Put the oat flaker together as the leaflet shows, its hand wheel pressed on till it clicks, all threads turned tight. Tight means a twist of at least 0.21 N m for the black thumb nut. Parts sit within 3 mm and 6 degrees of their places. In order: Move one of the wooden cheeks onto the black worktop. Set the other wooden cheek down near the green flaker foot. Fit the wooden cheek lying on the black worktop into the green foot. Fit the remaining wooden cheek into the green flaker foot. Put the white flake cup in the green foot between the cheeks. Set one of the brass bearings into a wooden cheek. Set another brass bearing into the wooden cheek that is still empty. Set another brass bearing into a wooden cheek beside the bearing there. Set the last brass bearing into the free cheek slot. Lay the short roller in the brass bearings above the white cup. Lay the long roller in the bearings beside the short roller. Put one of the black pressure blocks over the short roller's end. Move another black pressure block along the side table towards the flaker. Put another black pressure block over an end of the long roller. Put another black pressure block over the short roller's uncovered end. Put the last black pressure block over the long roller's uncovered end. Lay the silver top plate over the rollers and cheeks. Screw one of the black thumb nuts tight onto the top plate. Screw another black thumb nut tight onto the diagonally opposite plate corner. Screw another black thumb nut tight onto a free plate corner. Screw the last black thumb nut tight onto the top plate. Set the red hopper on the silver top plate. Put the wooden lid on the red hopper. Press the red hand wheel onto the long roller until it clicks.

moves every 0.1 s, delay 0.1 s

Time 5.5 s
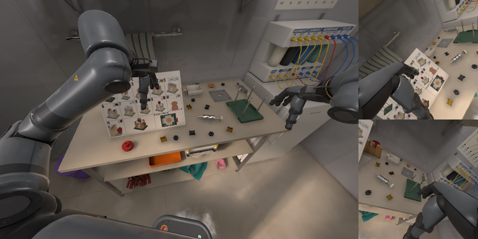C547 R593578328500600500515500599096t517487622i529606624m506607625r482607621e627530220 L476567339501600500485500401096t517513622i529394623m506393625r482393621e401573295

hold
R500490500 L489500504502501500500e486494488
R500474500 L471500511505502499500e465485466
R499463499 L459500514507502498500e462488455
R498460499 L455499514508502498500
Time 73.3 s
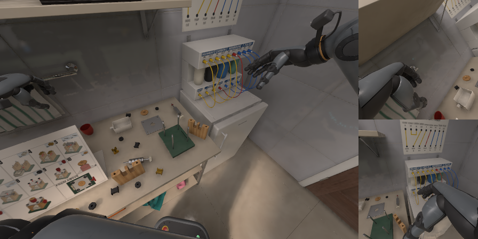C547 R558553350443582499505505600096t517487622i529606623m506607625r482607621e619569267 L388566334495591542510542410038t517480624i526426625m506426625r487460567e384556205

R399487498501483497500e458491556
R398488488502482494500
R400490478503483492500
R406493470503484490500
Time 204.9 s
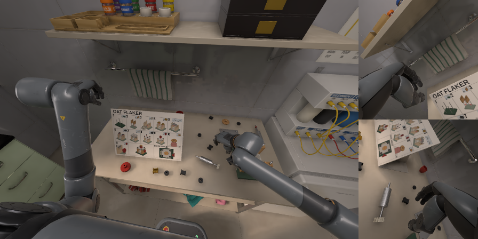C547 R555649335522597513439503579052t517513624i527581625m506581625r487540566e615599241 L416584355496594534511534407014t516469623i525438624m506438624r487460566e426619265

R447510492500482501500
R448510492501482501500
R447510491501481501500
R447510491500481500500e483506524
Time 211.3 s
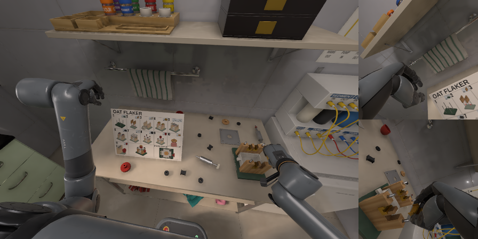C547 R607638315547586521498478597022t517525623i525565625m506564624r487542557e612595196 L416584355496594534511534407014t516469623i525438624m506438624r487460566e426620265

R499515499501505500500
R499508499501503500500
hold
hold
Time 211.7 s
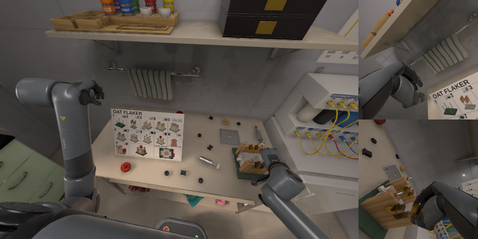C547 R607643315548585519504476597022t516525623i525565625m506564625r486543556e609599196 L416584355496594534511534407014t516469623i525438624m506438624r487460566e426620265

hold
hold
R500506501499499500500
R501512501
R501512500499499501500
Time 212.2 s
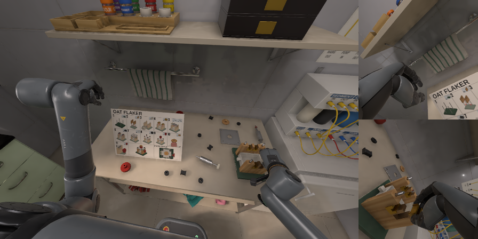C547 R607645315548586519503477597022t516525623i525565625m506564625r486543556e609600197 L416584355496594534511534407014t516469623i525438624m506438624r487460566e426620265

R500508500
R497504500
R494501500
R497500500500499505500
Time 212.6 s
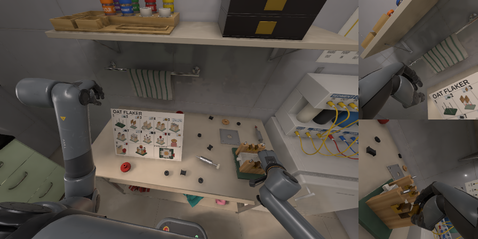C547 R606648315548586519503477597022t515525623i525564625m506564625r486543556e608601197 L416584355496594534511534407014t516469623i525438624m506438624r487460566e426620265

R501500500501497510500t505529490
R503501500501496513500
R504501501501496513500
R503500504501498509500
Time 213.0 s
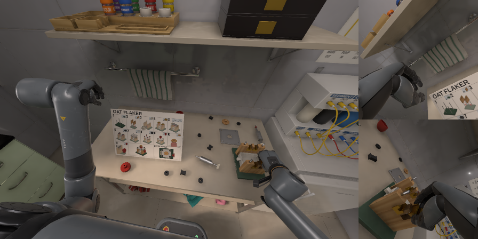C547 R606649315534592521502477597022t516525623i525565625m506564625r486543556e611596195 L416584355496594534511534407014t516469623i525438624m506438624r487460566e426620265

R503500507500500504500
R502500508494500501500
R502500508487500501500
R502502509483500501500e526481535
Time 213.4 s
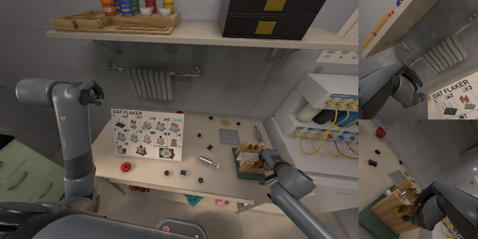C547 R607649317528595516503483598022t516525623i525564625m506563624r486543556e617593202 L416584355496594534511534407014t516469623i525438624m506438624r487460566e426620265

R502503508483500501500
R502503504489499500500
R501502501
R500501500500500500500
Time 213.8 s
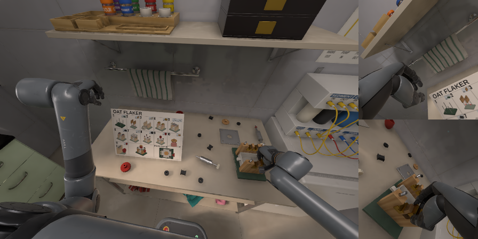C547 R607650318526596497502503600022t517524623i525564625m506562624r486543556e622588210 L416584355496594534511534407014t516469623i525438624m506438624r487460566e426620265

hold
hold
hold
R501507501
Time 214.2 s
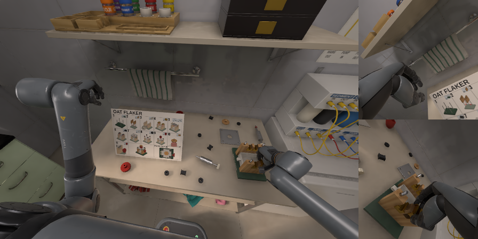C547 R607651318526596497503502600022t517525623i525564625m506562624r486543556e622589210 L416584355496594534511534407014t516469623i525438624m506438624r487460566e426620265

R501515500
R501519500501500500500
R501517500
R501510500
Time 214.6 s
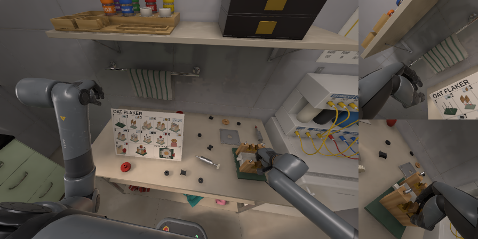C547 R608657318526597498503502600022t517525623i525564625m506562624r486543556e620592210 L416584355496594534511534407014t516469623i525438624m506438624r487460566e426620265

hold
hold
hold
R501501501
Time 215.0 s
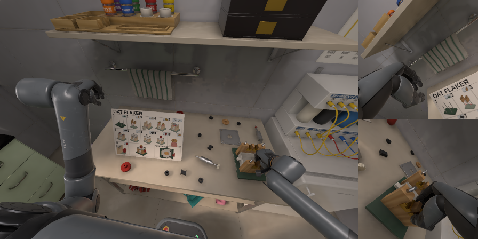C547 R608658318526596498503502600022t516525623i525564625m506563624r486543556e620592210 L416584355496594534511534407014t516469623i525438624m506438624r487460566e426620265

Rm500490496
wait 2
Rt504525492i499487495m500491496
Rt501511498i500494499m500496499
Rt500499500i500501500m500501500
Rt500499500i500501500
Rt500499500i500502500m500502500
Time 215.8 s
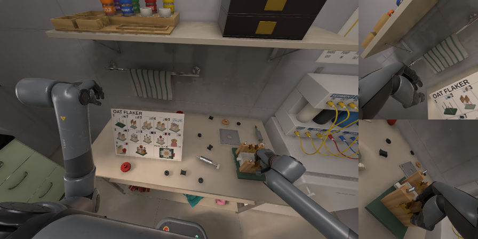C547 R608658318526596498503502600025t516523624i525565625m506564625r486543556e620592210 L416584355496594534511534407014t516469623i525438624m506438624r487460566e426620265

Rt500499500i500502500m500502500
Rt500497500i500505500m500505500r500500501
Rt500492500i501510500m500510500r500499505
Rt501493500i501508500m500509500
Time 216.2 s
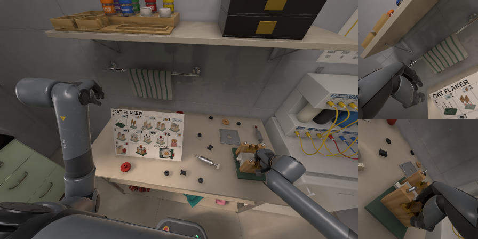C547 R608658318526596498503502600032t516520624i526569625m506568625r486543557e620592210 L416584355496594534511534407014t516469623i525438624m506438624r487460566e426620265

Rt501498500r500499505
Rt500502500r500499505
Rt500503500r500499505
R500498500r500499504
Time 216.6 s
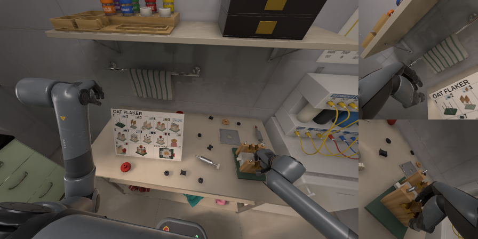C547 R608658318526596498503502600042t517517624i526576625m506575625r487541564e620592210 L416584355496594534511534407014t516469623i525438624m506438624r487460566e426620265

R500485500
R502467499
R511459499500500499500
R520461499
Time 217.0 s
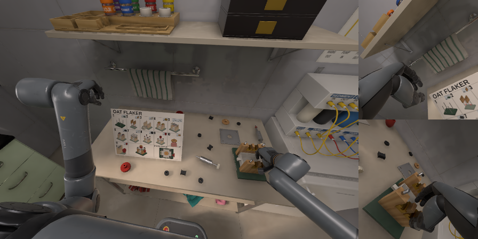C547 R609649318526596498503501600041t517518624i526576625m506575625r487540567e623586209 L416584355496594534511534407014t516469623i525438624m506438624r487460566e426620265

R517473500
hold
R501499500
R500500500
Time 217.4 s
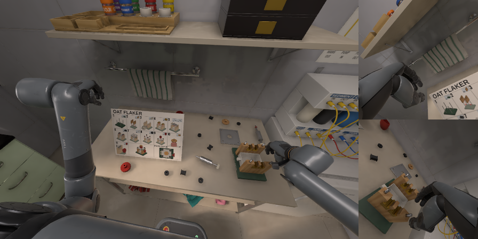C547 R614640318527596498503501600041t517518624i526576625m506575625r487540567e625580208 L416584355496594534511534407014t516469623i525438624m506438624r487460566e426620265

R500499500t500499500i500501500m500501500
R500491500t500493500i501507500m500507500
R499481500m500508500
R486484503500503502500
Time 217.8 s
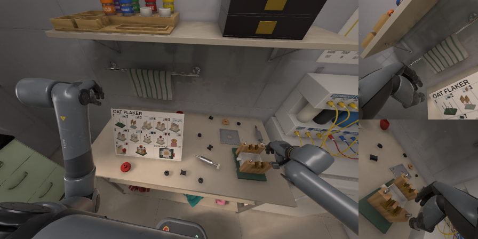C547 R614637318527596498503501600048t517514624i526579625m506579625r487540567e626578208 L416584355496594534511534407014t516469623i525438624m506438624r487460566e426620265

R468496506501506504500
R456510509502508505500
R453519510502508505500
R451523510502508505500e482537523
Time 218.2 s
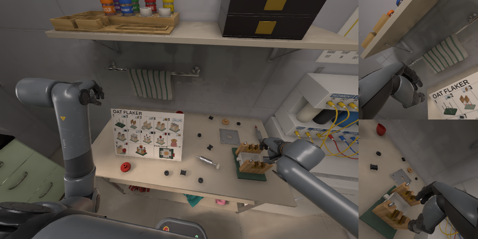C547 R600637320521598498512500599055t517511624i527582625m506583625r487540567e622590215 L416584355496594534511534407014t516469623i525438624m506438624r487460566e426620265

R452524509501508505500
R451525509501509506500
R451525509502509506500
R451524509502508506500
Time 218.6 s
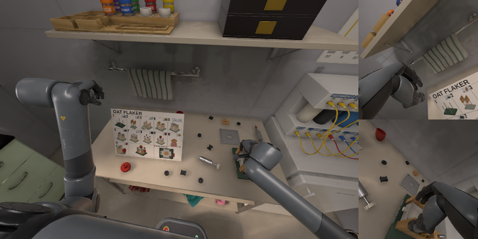C547 R579648324513599497525500597055t517511624i527582625m506583625r487540567e611606224 L416584355496594534511534407014t516469623i525438624m506438624r487460566e426620265

R453524509502508505500
R452525509502508505500e468524518
R453524508502508505500e468520517
R461520507502507505500e472515513
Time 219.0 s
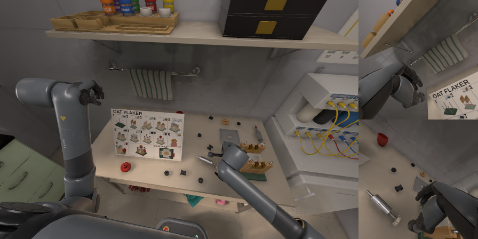C547 R558659328505600499537500593055t517511624i527582625m506583625r487540567e597617232 L416584355496594534511534407014t516469623i525438624m506438624r487460566e426619265

R471515505501505504500
R483508503
hold
hold
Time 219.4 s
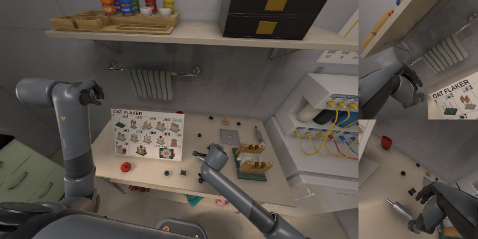C547 R547664330500600500542500591055t517511624i527582625m506583625r487540567e591620235 L416584355496594534511534407014t516469623i525438624m506438624r487460566e426620265

R501501499
hold
hold
hold
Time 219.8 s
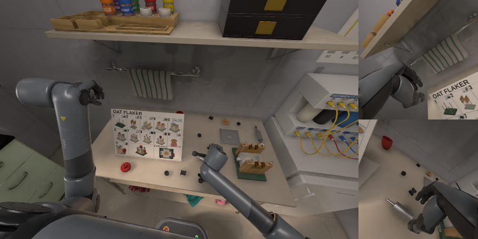C547 R547664330500600500542500591055t517511624i527582625m506583625r487540567e590620234 L416584355496594534511534407014t516469623i525438624m506438624r487460566e426620265

R493510505t500506500i500496500m500495500
R487521510t500507500
R488525509i500495500m500495500
R493525506501500501500t500504500i500495500m500494500
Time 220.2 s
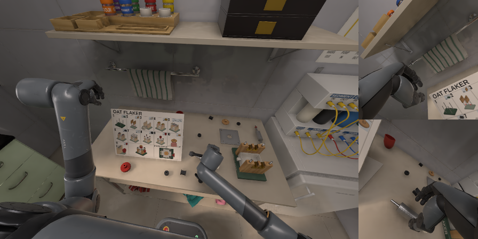C547 R543671333500600499542500591045t517517624i526579625m506579625r487540567e586621237 L416584355496594534511534407014t516469623i525438624m506438624r487460566e426620265

R497524502t500504500i499494500m500494500
R499523499i499494500m500494500
R500514499t500504500i499494500m500494500
Rt500504500i499493500m500494500
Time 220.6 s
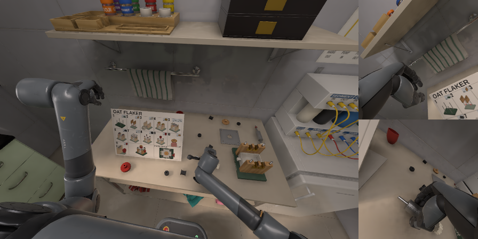C547 R542680333500600500542500591034t517521624i526571625m506571625r487540567e584622237 L416584355496594534511534407014t516469623i525438624m506438624r487460566e426620265

Rt500504500i499493500m500494500
Rt500505500i499493500m500494500
Rt500500499i500498500m500494500
Rt501508498i500494498m500496498
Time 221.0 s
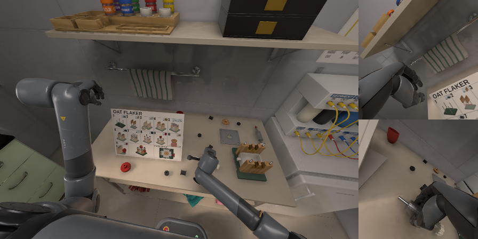C547 R542680333499600500542500591027t517522624i525566626m506565626r487540567e585622237 L416584355496594534511534407014t516469623i525438624m506438624r487460566e426620265

Rt502524494i499488496m500491496r500500498
Rt504537487i499482494m500486493r500500497
Rt505540484i498481493m500484492
Rt505540483i498479492m500482491r500500497
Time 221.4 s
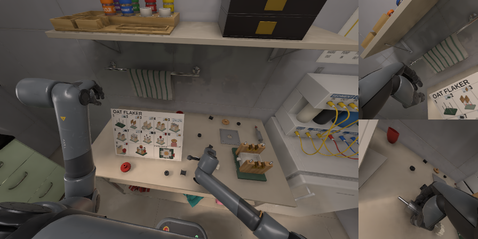C547 R542680333499600500542500591024t516524623i525565625m506564625r487540564e584622237 L416584355496594534511534407014t516469623i525438624m506438624r487460566e426620265

Rt505539484r500500497
hold
Rr500500497
Rt504530490i499484495m500486494
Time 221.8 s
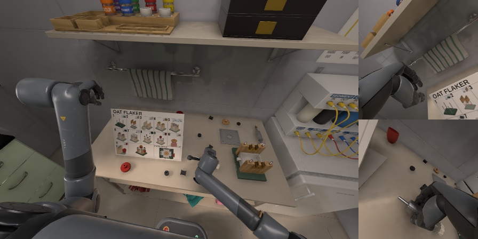C547 R542680333499600500542500591023t516524624i525565625m506564625r487540561e584622237 L416584355496594534511534407014t516469623i525438624m506438624r487460566e426620265

Rt501511498i500494499m500495499r500500501
Rt500499500i500501500m500501500
Rt500499500i500501500
Rt500499499i500502499m500502499
Rt500499500i500502500m500502500
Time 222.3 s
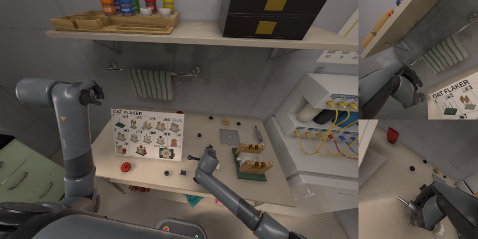C547 R542680333499600500542500591028t516522624i525566625m506566625r487540562e584622237 L416584355496594534511534407014t516469623i525438624m506438624r487460566e426620265

Rt500496500i501506500m500506500r500500501
Rt501491500i501511500m500510500r500500503
Rt501488500i501514500m500514500r500500504
Rt500492500m500511500
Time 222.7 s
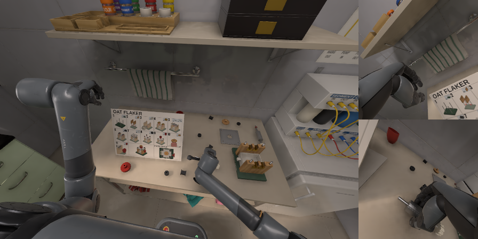C547 R542680333499600500542500591042t517516624i526575625m506574625r487540564e584622237 L416584355496594534511534407014t516469623i525438624m506438624r487460566e426620265

Rt500497500r500500502
hold
Rr500500501
hold
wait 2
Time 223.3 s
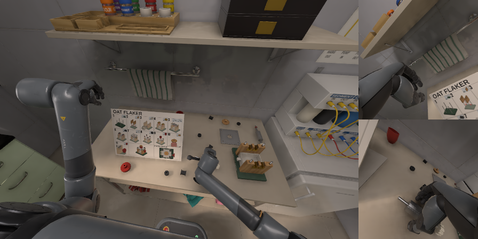C547 R542680333499600500542500591056t517510624i527583625m506583625r487540567e584622237 L416584355496594534511534407014t516469623i525438624m506438624r487460566e426620265

R500498500
R500491500e505498502
R501484500
R502479499
R504476497
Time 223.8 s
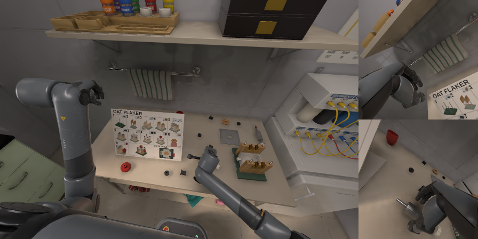C547 R542675333499600500542500591056t517510624i527583625m506583625r487540567e586621237 L416584355496594534511534407014t516469623i525438624m506438624r487460566e426620265

R509473493
R514473489
R511483492
R504495497499501499500
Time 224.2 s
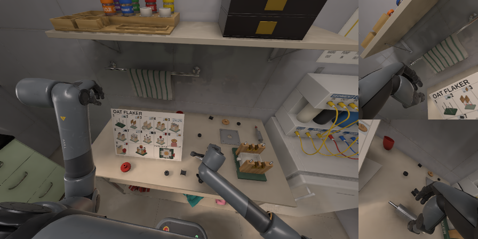C547 R547664330499600501542500591056t517510624i527583625m506583625r487540567e590620234 L416584355496594534511534407014t516469623i525438624m506438624r487460566e426620265

hold
R499500501500500500500
hold
hold
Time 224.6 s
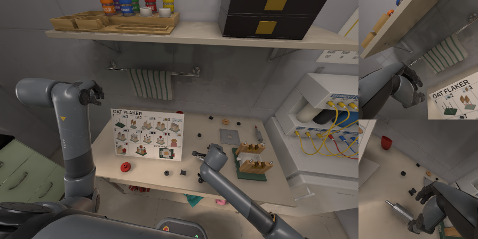C547 R547664330500600500543500590056t517510624i527583625m506583625r487540567e590620234 L416584355496594534511534407014t516469623i525438624m506438624r487460566e426620264

hold
R493510504500499500500t500505500i500496500m500495500
R486521509500498500500
R487526508500498500500t500505500i500495500m500495500
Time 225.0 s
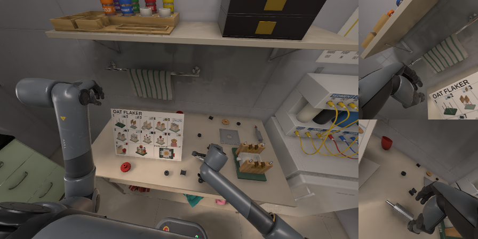C547 R545667331500600500542500591052t517513624i527581625m506580625r487540567e588621236 L416584355496594534511534407014t516469623i525438624m506438624r487460566e426620265

R492525504500498500500t500504500i500495500m500495500e495501506
R497524501t500504500i499494500m500495500e498500504
R500522500t500504500i499494500m500495500
R500514499t500504500i499493500m500495500
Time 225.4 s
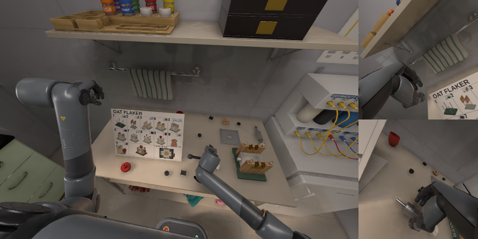C547 R542678333500600500540500592040t517518624i526574625m506574625r487540567e586621238 L416584355496594534511534407014t516469623i525438624m506438624r487460566e426620265

Rt500504500i499493500m500494500
R500500500t500504500i499493500m500495500
Rt500505500i500498500m500494500
Rt500505500i500499499m500494500
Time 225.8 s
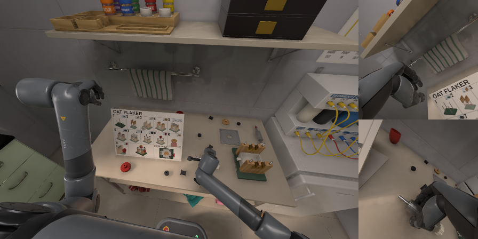C547 R542680333500600500540500592029t517522624i525567626m506568625r487540567e586621237 L416584355496594534511534407014t516469623i525438624m506438624r487460566e426620265

Rt500501500i500497499m500499500
Rt501514497i499489497m500493497r500500499
Rt502528491i499482495m500487494r500500497
Rt504538484i498478492m500482491
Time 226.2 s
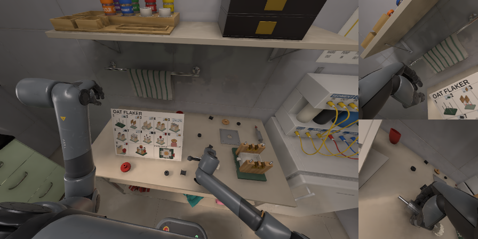C547 R542680333500600500540500592025t517524624i525566625m506565625r487540566e586621237 L416584355496594534511534407014t516469623i525438624m506438624r487460566e426620265

Rr500500497
Rt505538484i498478492m500481491r500500497
Rr500500497
Rr500500497
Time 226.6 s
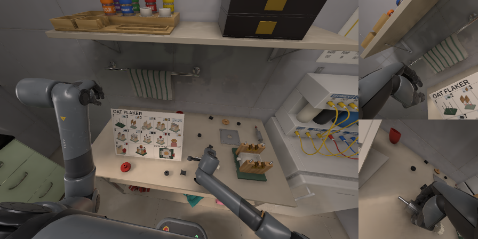C547 R542680333500600500540500592023t516525623i525565625m506565624r487540562e586621237 L416584355496594534511534407014t516469623i525438624m506438624r487460566e426620265

R500498500
R500488500r500501497
R500475500
R499459500
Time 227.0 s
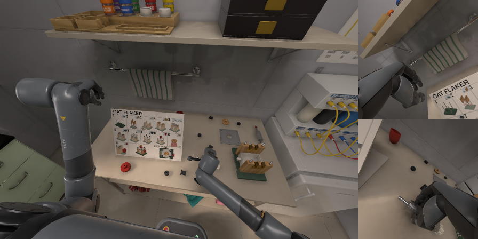C547 R542677332500600500540500592024t516525623i525565625m506565625r487541559e586621237 L416584355496594534511534407014t516469623i525438624m506438624r487460566e426620264

R499446500r500501498e506497506
R500441501e505496510
R500441501e503496512
R500442501e500496515
